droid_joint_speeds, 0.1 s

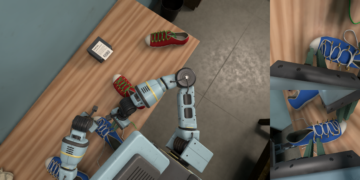R joints 140 56 -107 126 116 -45 -14, 427 -104 107, 1 66 -75, 96 -22 -18, 12. L joints 123 2 -83 72 89 -91 -28, 551 -60 78, 2 -10 -100, -99 13 -3, 12. Torso joints 313. Base. Camera 350 -181 1175, 10 -16 -98, -80 -60 1

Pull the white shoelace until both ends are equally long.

[-0.01, 0.01, 0.00, -0.01, 0.01, 0.00, -0.01, 0.89, 0.00, -0.40, 0.07, -0.92, 0.38, -0.48, -0.61, 0.89, 0.000, 0.000, 0.000, 0.00]
